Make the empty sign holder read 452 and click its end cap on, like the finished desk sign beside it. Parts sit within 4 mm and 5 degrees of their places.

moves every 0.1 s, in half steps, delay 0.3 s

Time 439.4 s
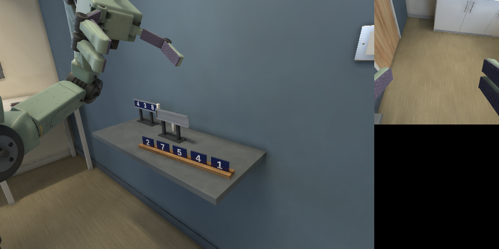C521 R479504327557556440433488426120e406527422

hold
B501498501
B504495503
B507489506
B511483509
B515477512
B519472515
B522468518
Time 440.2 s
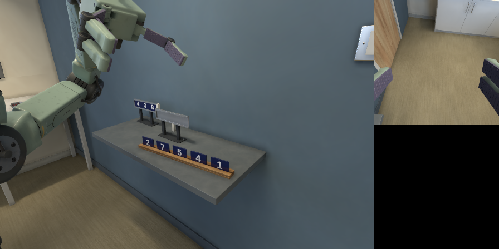C521 R483504327558556441435488425120e408527421

B525464520
B527460522
B529458523
B529458524
B530456524
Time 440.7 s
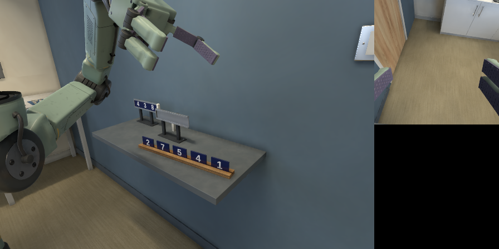C521 R502504325562556445440488421120e419527415

B530456524
B531456524
B530458524
B527460522
B526462521
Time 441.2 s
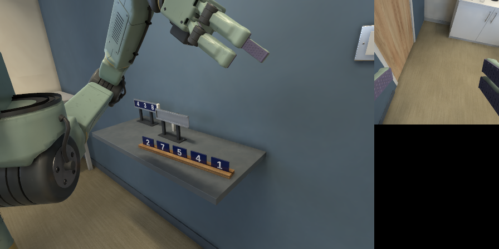C521 R524504325566556450447488416120e433527407

B523466519
B520471516
B517475514
B514480511
B510485508
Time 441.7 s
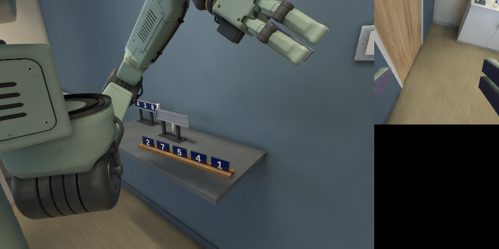C521 R539504327569556455453488413120e445527402

B506491505
hold
hold
hold
hold
